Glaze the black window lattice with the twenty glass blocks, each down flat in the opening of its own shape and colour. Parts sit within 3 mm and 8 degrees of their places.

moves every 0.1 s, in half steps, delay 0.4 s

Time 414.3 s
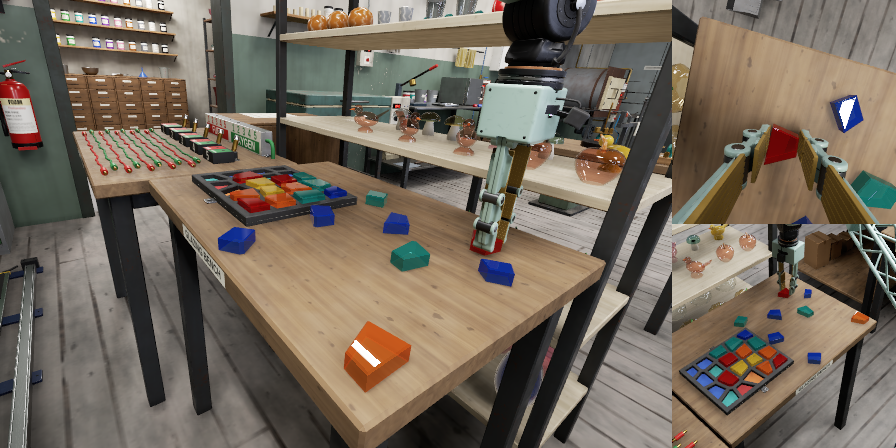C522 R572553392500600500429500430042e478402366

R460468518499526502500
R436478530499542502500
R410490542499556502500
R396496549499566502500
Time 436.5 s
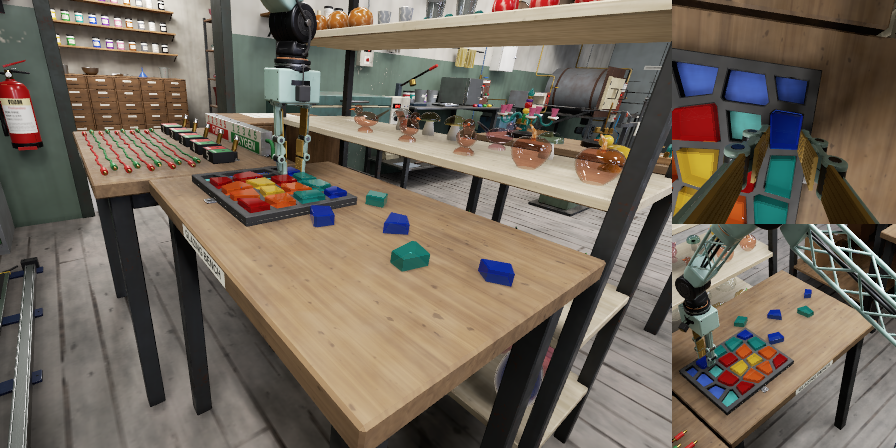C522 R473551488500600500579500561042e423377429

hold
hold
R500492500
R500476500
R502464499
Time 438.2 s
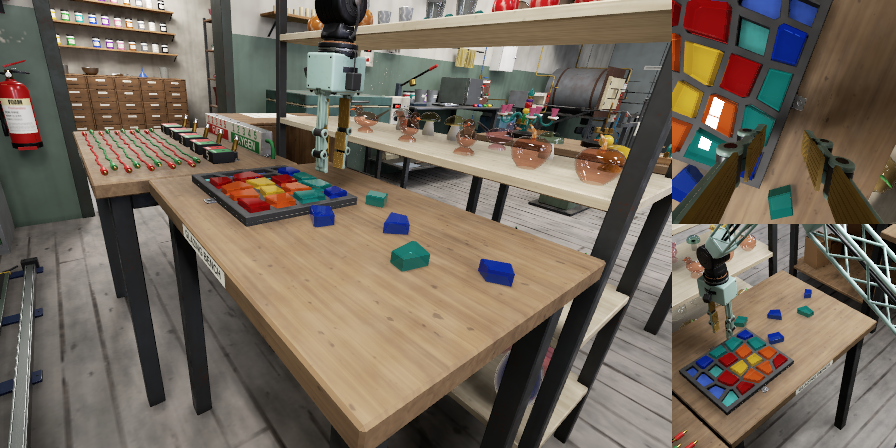C522 R508542464499600500559500581054e440377411

R558508462499486498500
R537510477499492498500
R520510489499496496500
R507506496
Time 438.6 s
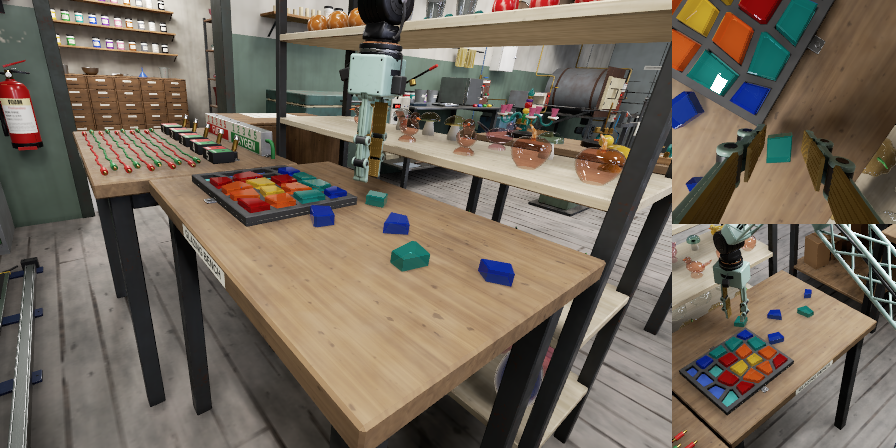C522 R525543453499600500547500588054e451383402

hold
hold
R498500499
R498500499500500500500
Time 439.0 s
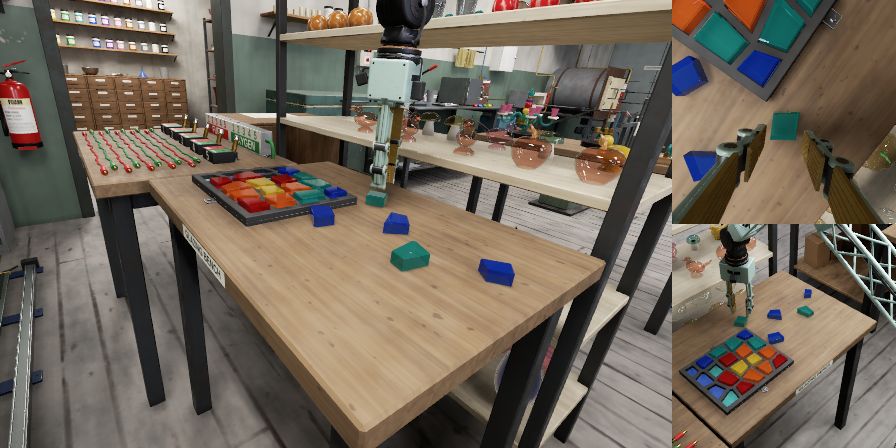C522 R531544449500600500543500590054e454385400

hold
hold
R500516500
R500532500
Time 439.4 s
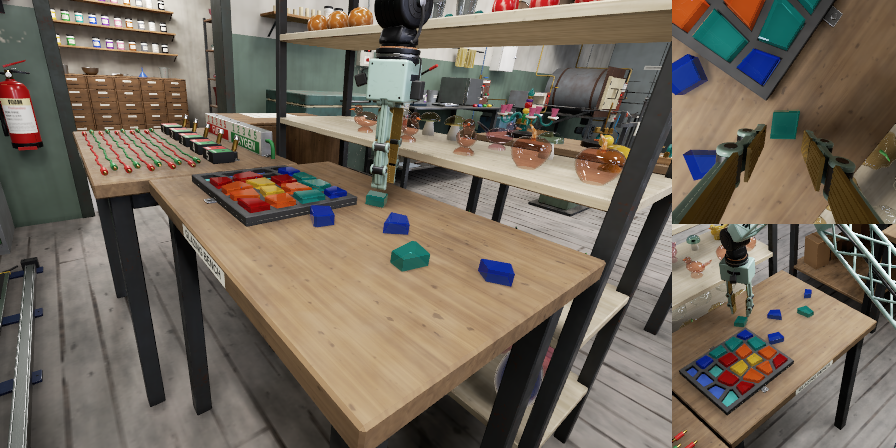C522 R531544449500600500543500590054e453385401

R500538500
R500530500500498500495
R500520500
R500514500
hold
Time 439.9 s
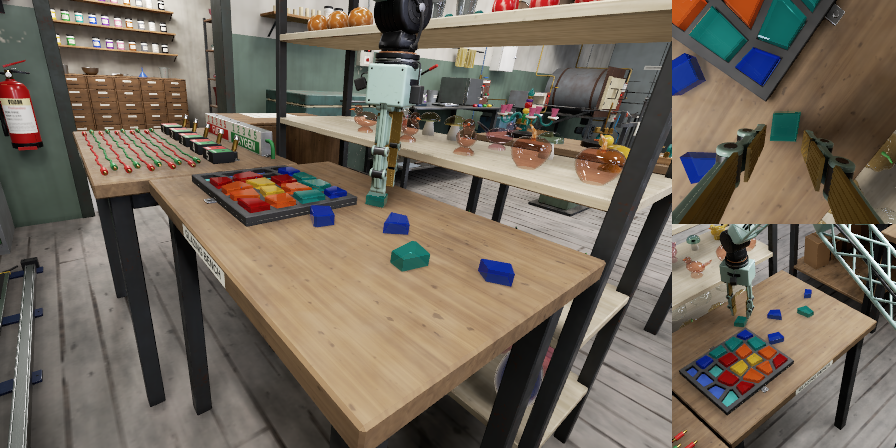C522 R531550449500600500544500590054e455388401

hold
R500500500
R500500500500500500485
hold
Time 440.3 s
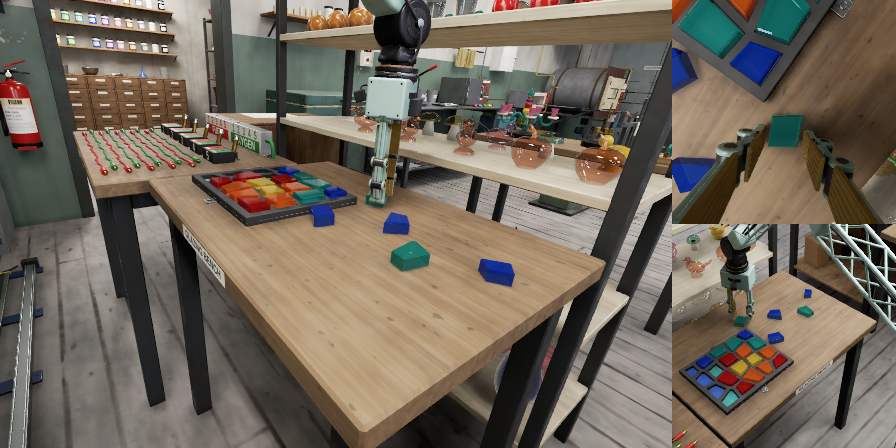C522 R531553449500600500543500590054e456390402

hold
hold
R500500500500500500491
hold
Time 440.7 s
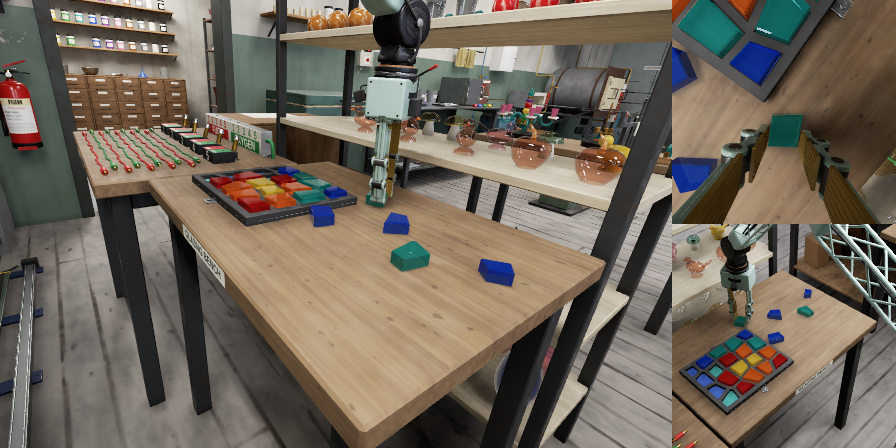C522 R531553449500600500543500590042e456390402

hold
R500480500
R498458499
R493446502500498500500
R483454508500492500500
R457468522499480502500
R429480535499468502500
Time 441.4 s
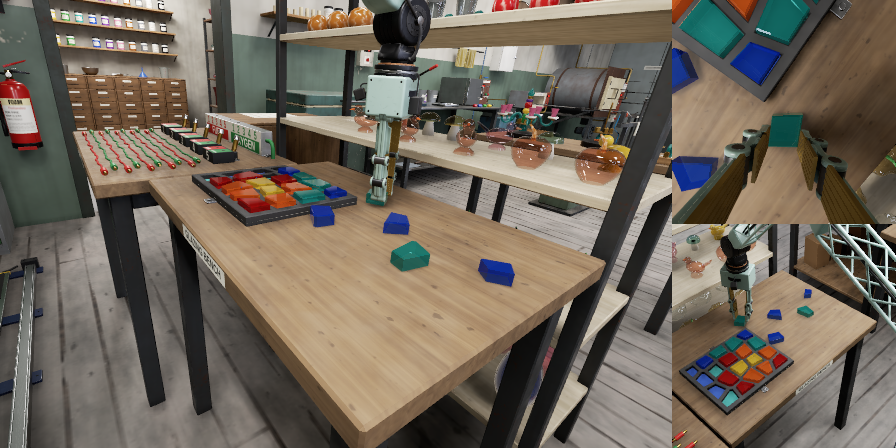C522 R530547449501600500543500590042e455387401

R400492548498456499500
R382496553498446501500
R375498557499442502500
R373500557499442504500
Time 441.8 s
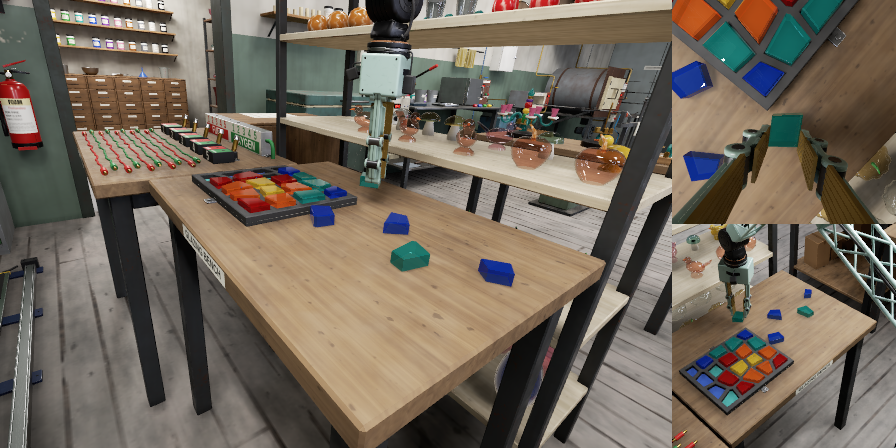C522 R522541454501600501529499596042e448379403

R372500559499444504500
R375500557499444504500
R384504554499446504500
R398508547501452504500
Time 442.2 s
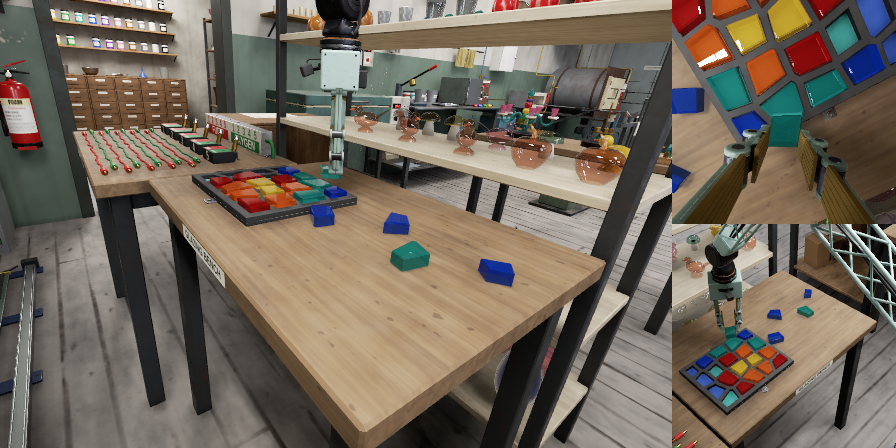C522 R492541467502600500483500598042e433371412

R420518536500464506500
R443522526501474504500
R469524516501486504500
R486520507501494502500
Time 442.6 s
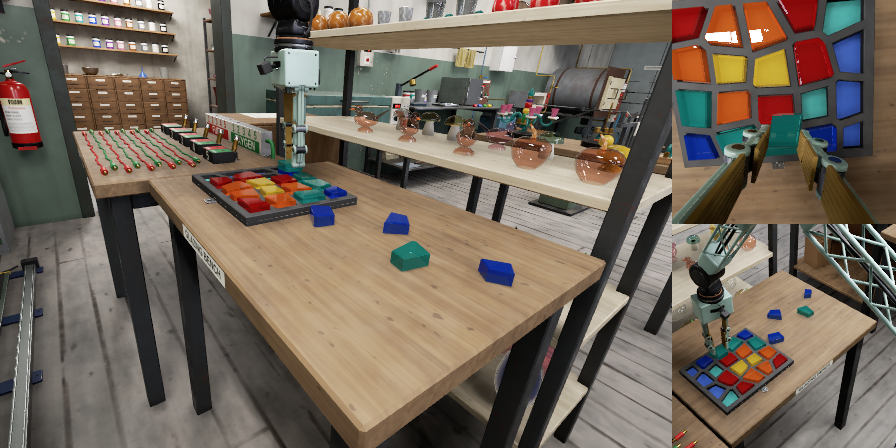C522 R471542478502600500450501587042e420366422

R498510501
R500502500
hold
hold
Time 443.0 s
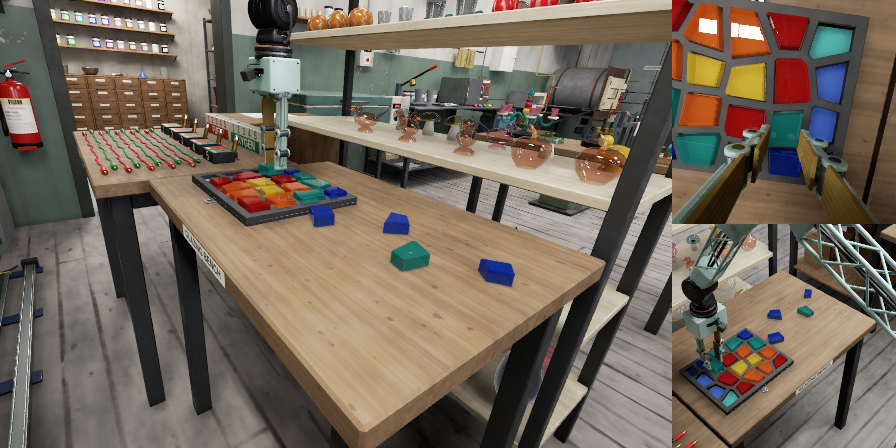C522 R462547482500600500439500579042e417368426

R500508500
R500518500
R501520502
R500514500
R500506500
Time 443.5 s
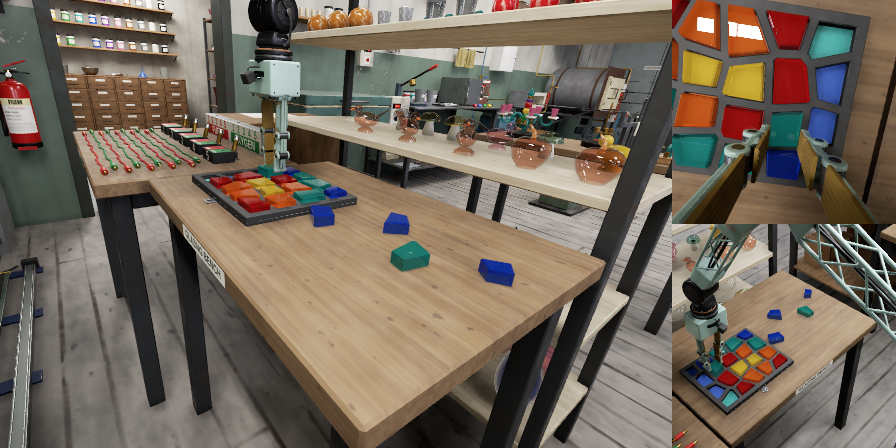C522 R462547482500600500439500579042e417369426

hold
hold
R500502500500500500510
R500502500500500500504
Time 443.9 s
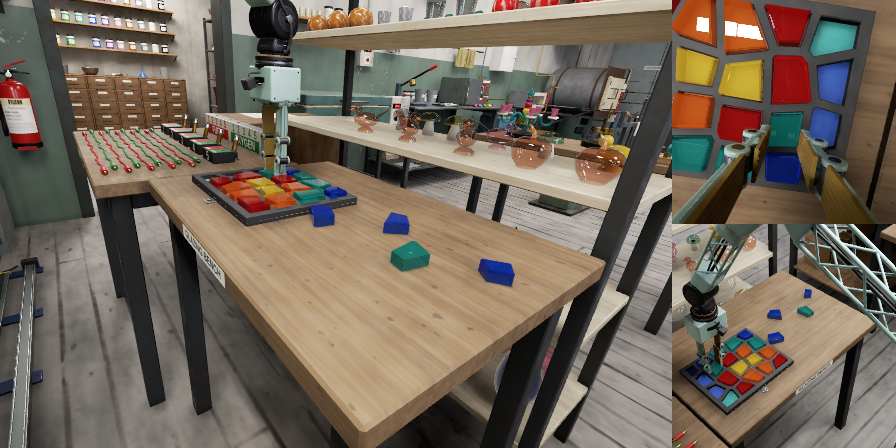C522 R462551482500600500439500579042e418371428

R500498500
R500486500
R501470498
R503464495500498500500
R512468487500496500510
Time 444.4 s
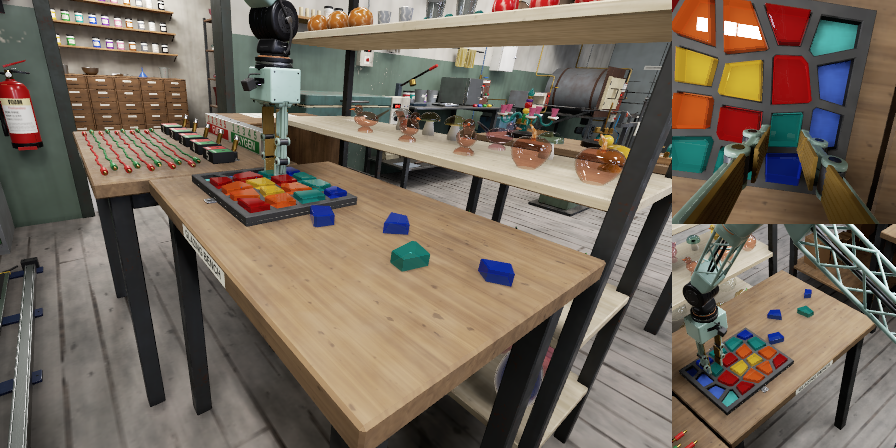C522 R463551482500600500439500579051e418371428

R531478469500492500500
R551486448499488502500
R570492426499484502500
R581498414498482499500
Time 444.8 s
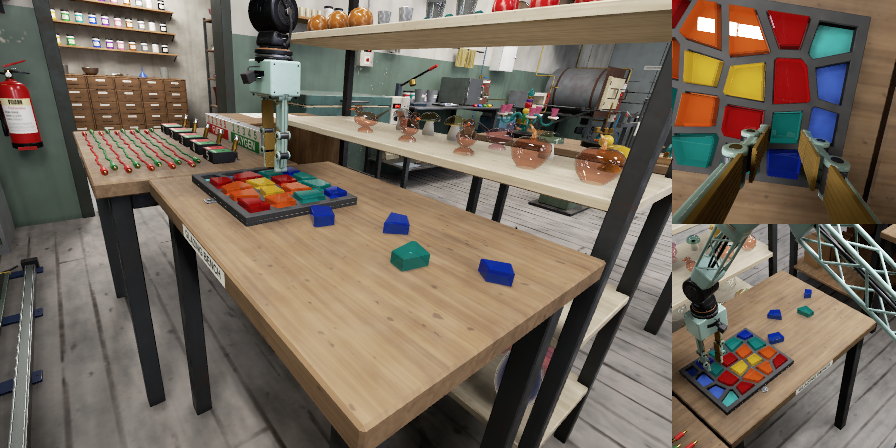C522 R464544480501600501438500579046e417367424

R587500407498480499500
R589500406498478499500
R590500404499478498500
R589500406499478498500
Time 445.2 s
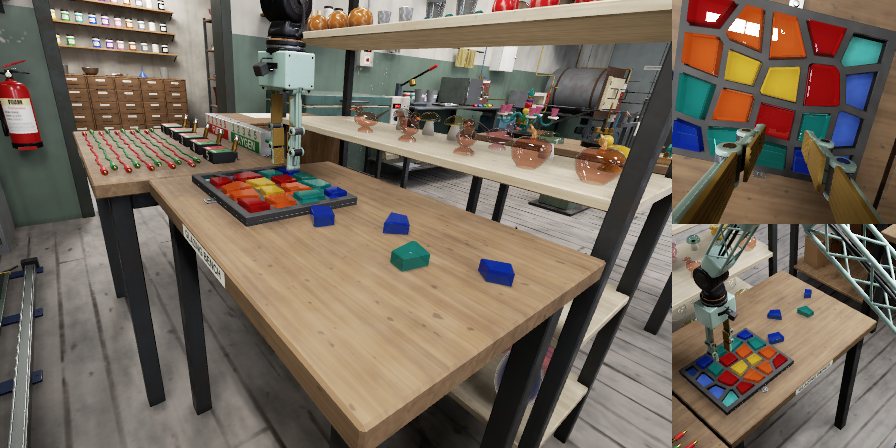C522 R477542466500600501430500571056e425365415

R589500408499478498500
R589500408499478498500
R589500408499480498500
R589502406497480497500
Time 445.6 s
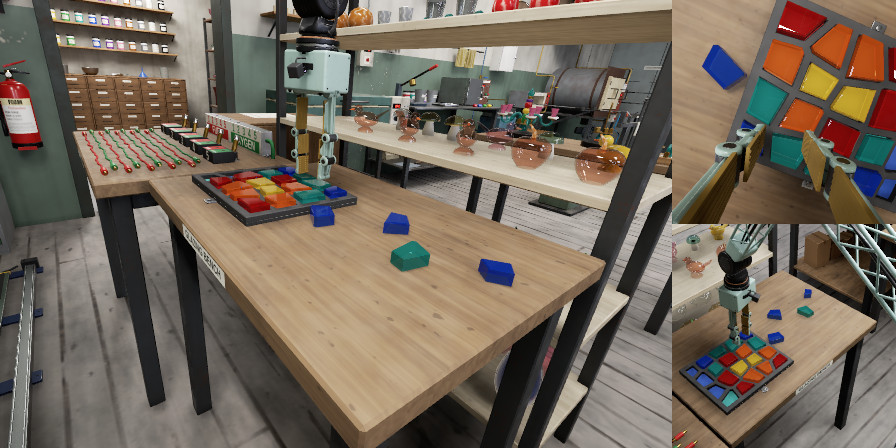C522 R496542445499600501419499558056e438365401

R589502406497478497500
R587500407499478498500
R589500406499480498500
R589500406497480497500
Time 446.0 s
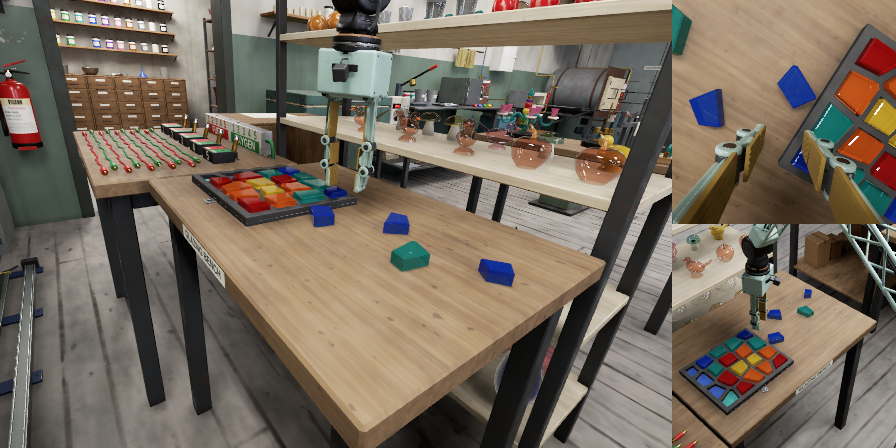C522 R515542425499600501410499544056e449368387

R589502408497478497500
R589500408499478496500
R589500406499480496500
R587502407499480498500
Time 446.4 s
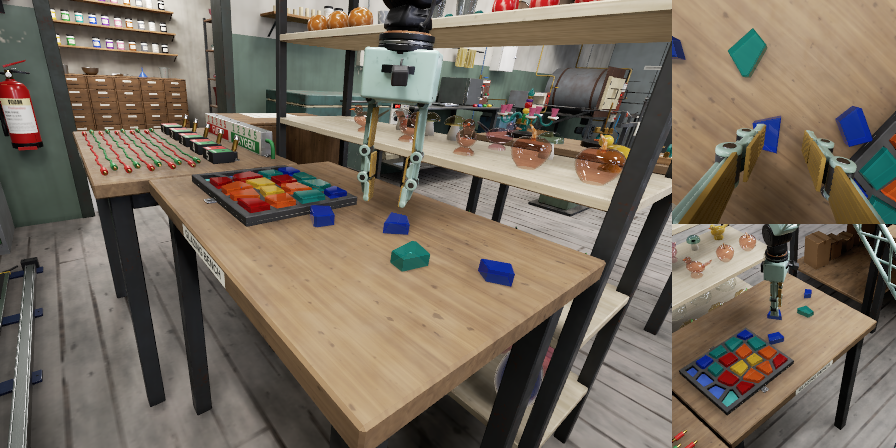C522 R532542407499600501405498531056e459373374

R581504416499480498500
R572506426497482495500
R557508443497486495500
R540508459499492496500
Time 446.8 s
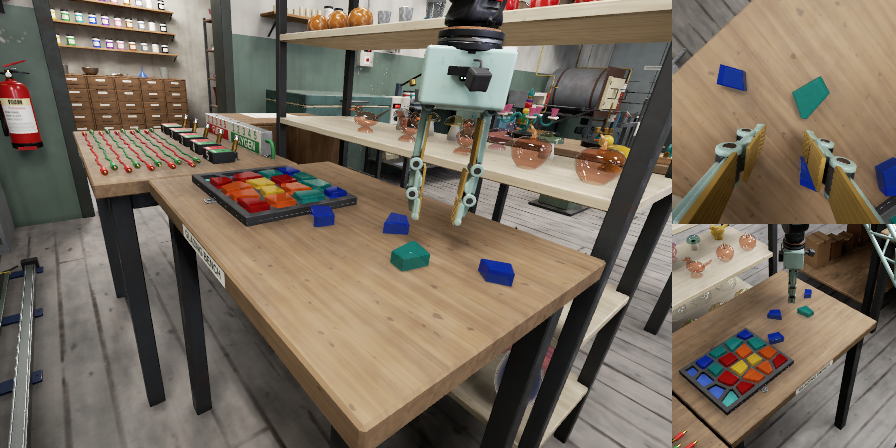C522 R551542387499600501401499515056e468380360

R523510477499496496500
R511506490
R504504499
hold
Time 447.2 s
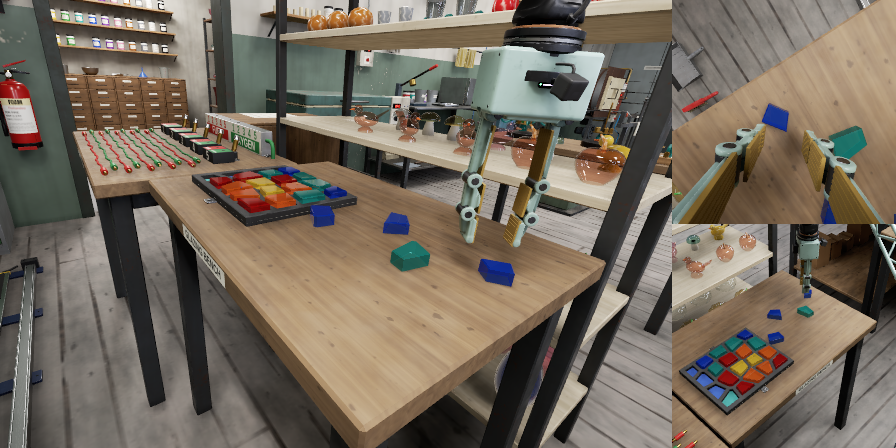C522 R565544371499600501400499502056e474387352

R498500499498500499500
hold
hold
R499516502
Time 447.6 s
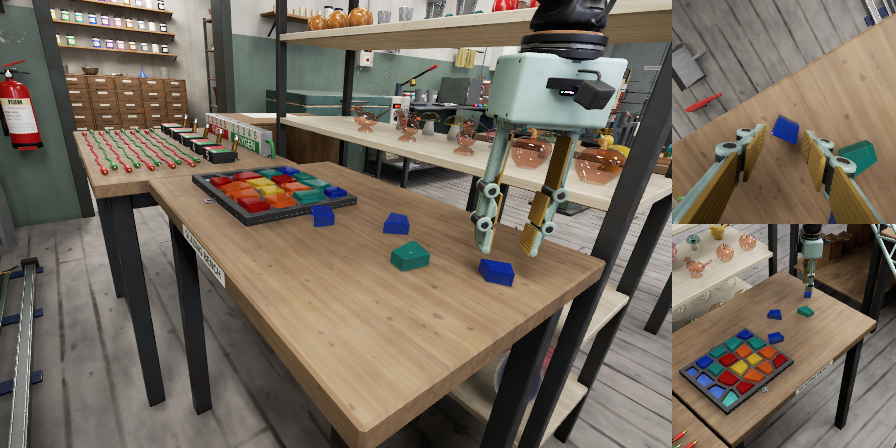C522 R567544369500600501400500502056e475388351

R500532500
R502538501
R500530500500500500495
R500518500
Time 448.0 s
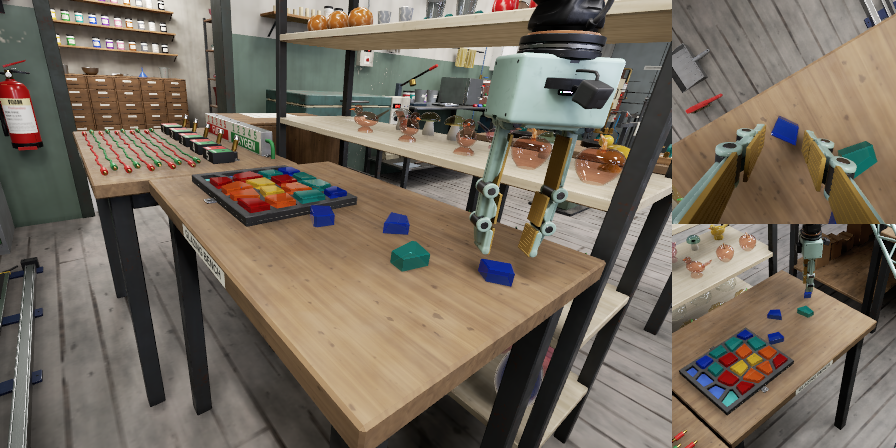C522 R567545369500600500400500502056e475389352

R500512500
R500506500
hold
hold
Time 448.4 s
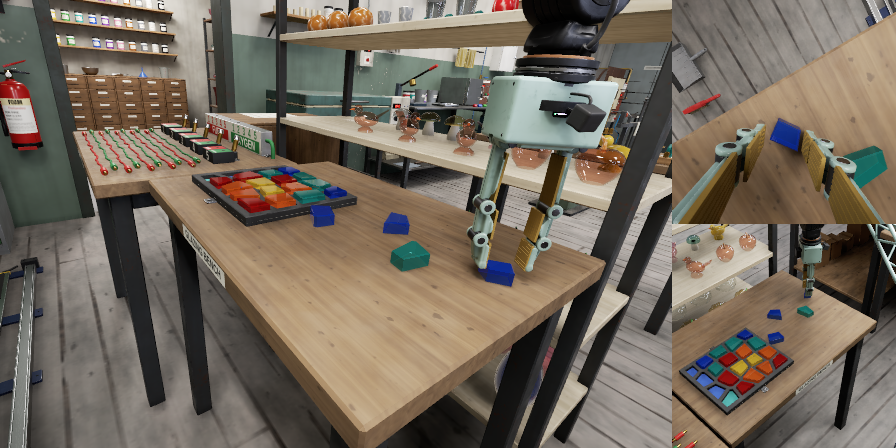C522 R567552369500600500400500502052e477393352

R500500500501500498485
hold
R500500500500500500500
hold
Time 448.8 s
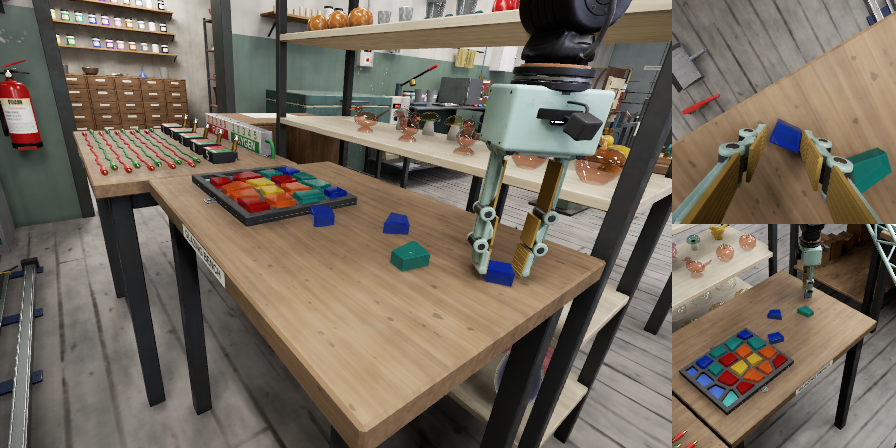C522 R567553369500600500400500502051e477393352

hold
R500500500500500500490
hold
hold
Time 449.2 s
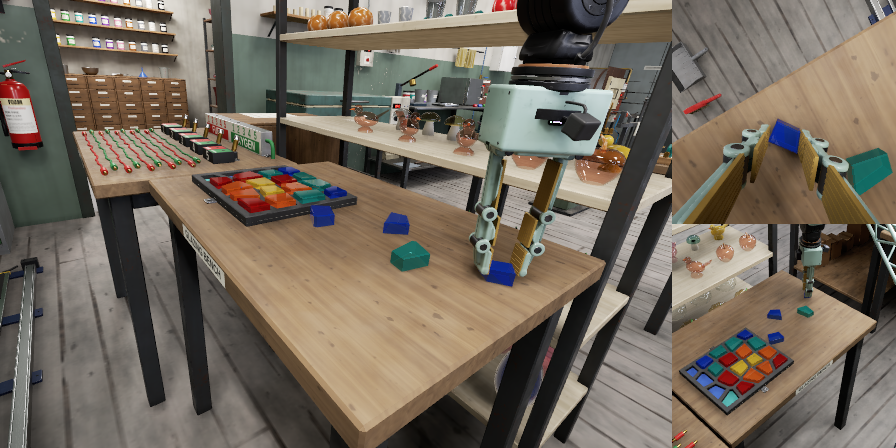C522 R567553369500600500400500502043e477393352

R500478500
R500458500
R495446505
R490456514500498500500
R472470536499492502500
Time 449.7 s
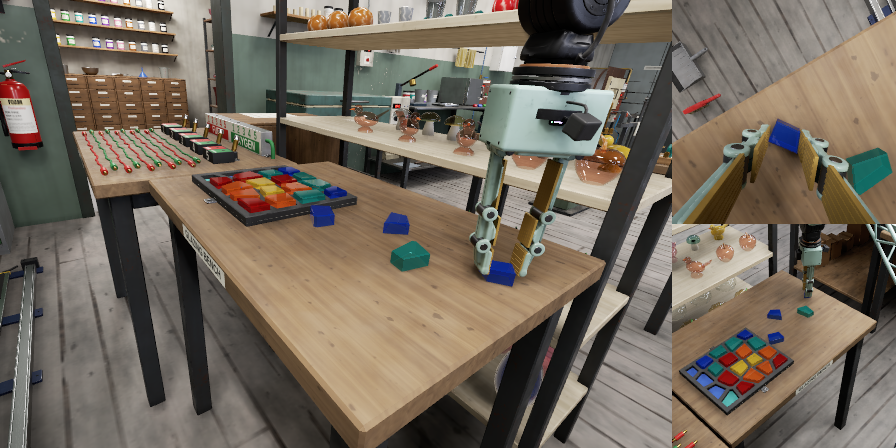C522 R567552369500600500400500502043e477392352

R453480558499488502500
R435490582499484502500
R425496594499480502500
R419498600499478502500
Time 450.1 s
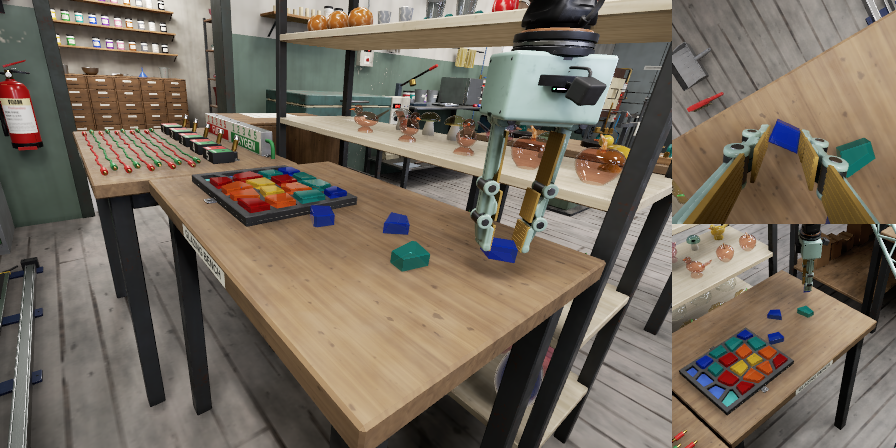C522 R563542374501600501400501498043e473385353

R417500602499480502500
R419500602501480502500
R419500602501478502500
R419500602501478504500
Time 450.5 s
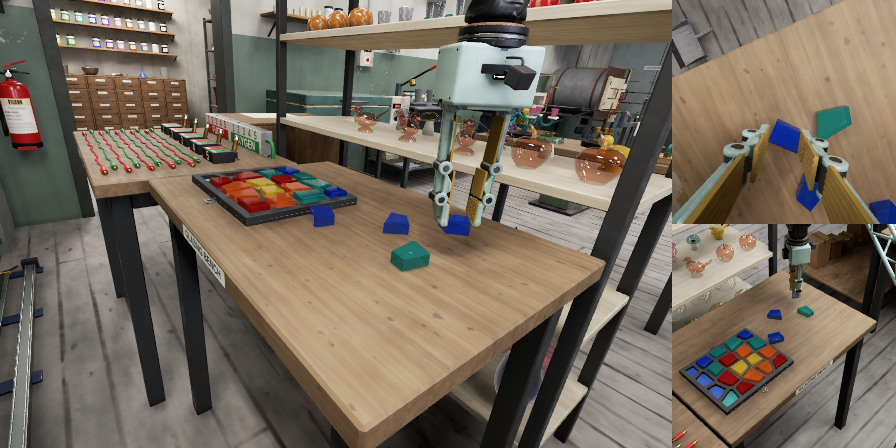C522 R547541395501600499401501483043e464377366

R419498602501480504500
R419500602503480503500
R417500602503480503500
R417500600501480502500
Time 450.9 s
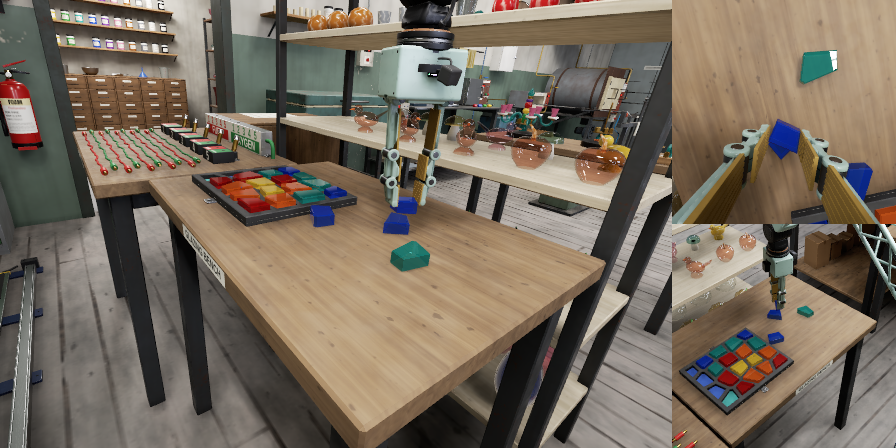C522 R529541417501600499405501468043e455372381

R419500602501478502500
R421500603501478502500
R421498603501480502500
R419500602503480503500
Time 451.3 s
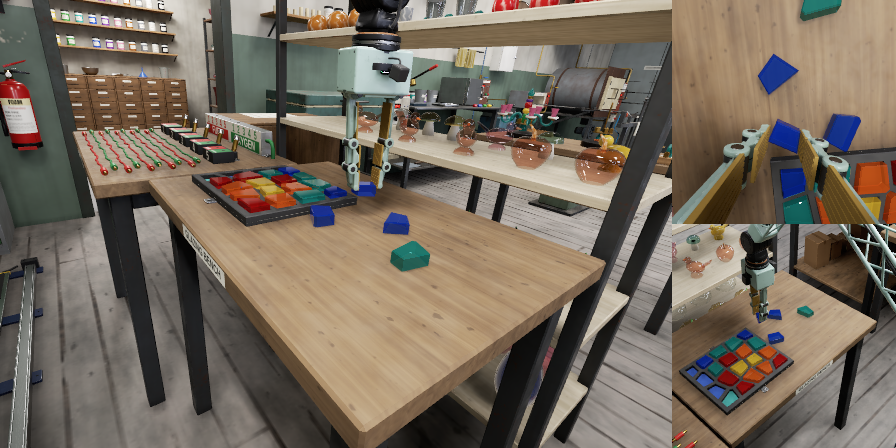C522 R514541436501600499410501456043e445369395

R419500602503480503500
R419498602504478501500
R419500602502478501500
R419500600501480502500
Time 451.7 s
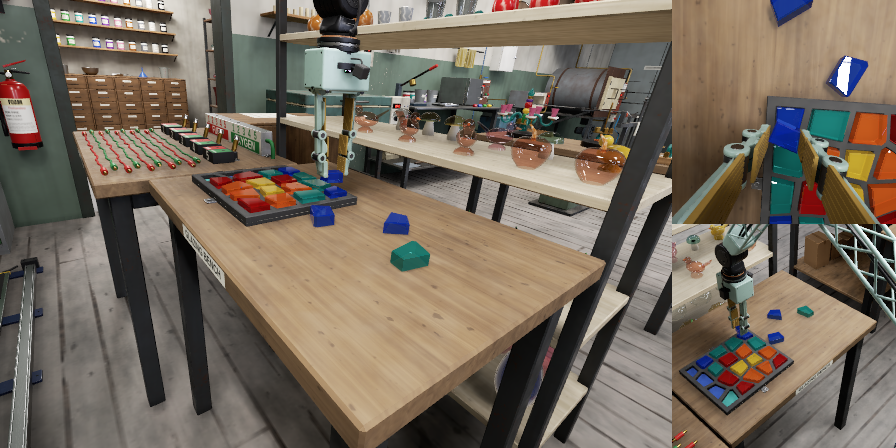C522 R494541461501600499420500441043e435369409

R422502599501480502500
R428506592501482502500
R435510582504484501500
R450518563504486501500
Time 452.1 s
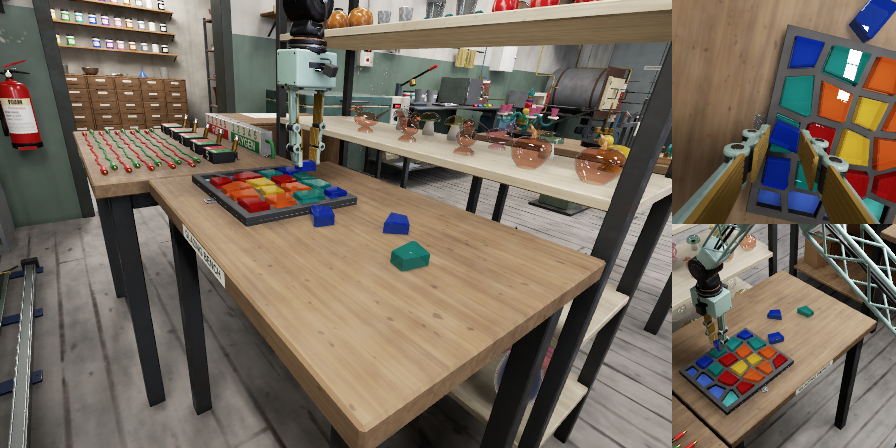C522 R477541484501600499430500429043e423371422

R463520544504490501500
R479524525
R491520512501498502500
R499510504
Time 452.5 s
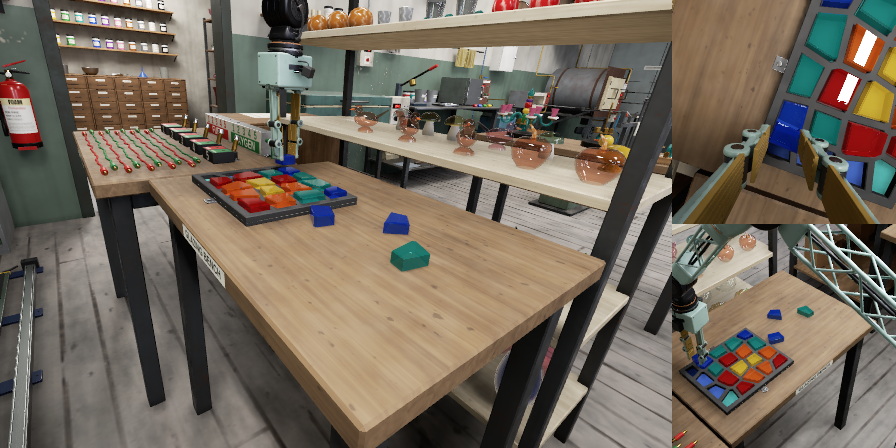C522 R464544500501600499439500421043e415375433

hold
hold
hold
hold
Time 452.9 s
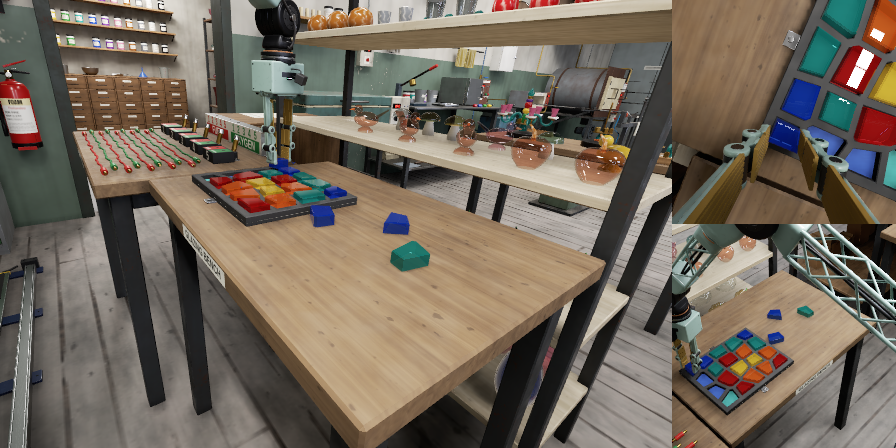C522 R462547503500600499440500420043e414378436

R500508500
R500518500
R500520500
R500514500
R500508500
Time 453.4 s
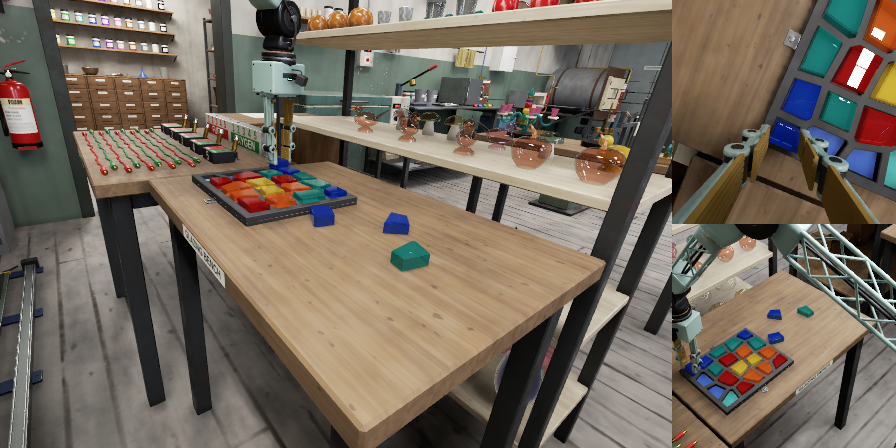C522 R462548503500600500440500420043e414378436

hold
hold
R500502500500500500510
R500502500500500500508
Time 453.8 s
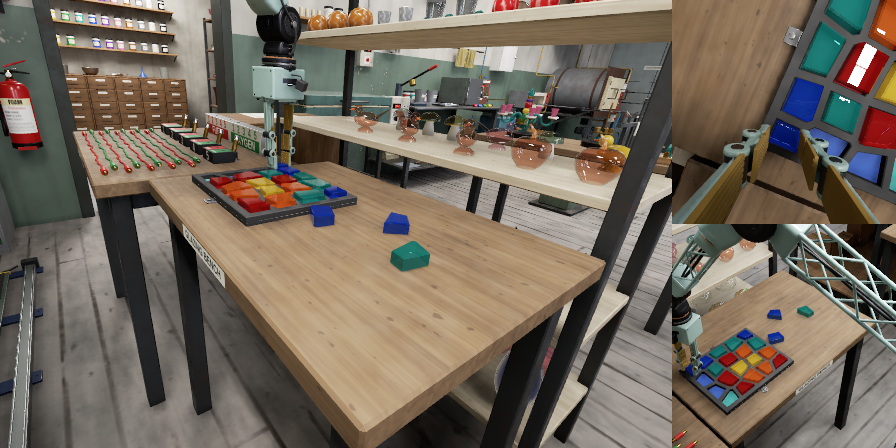C522 R462551503500600500440500420043e415380437

hold
hold
R500492500
R500478500
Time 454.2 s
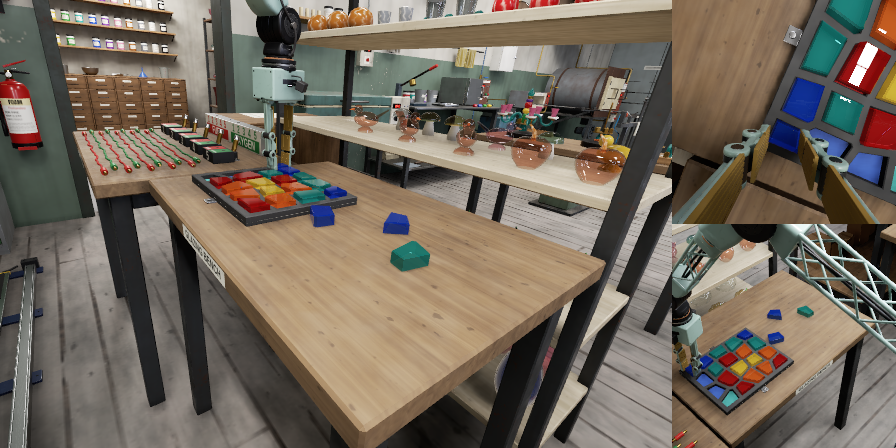C522 R462551503500600500440500420048e415380437

R503466497
R506464491
R521472477500496500522
R537480454500490500500
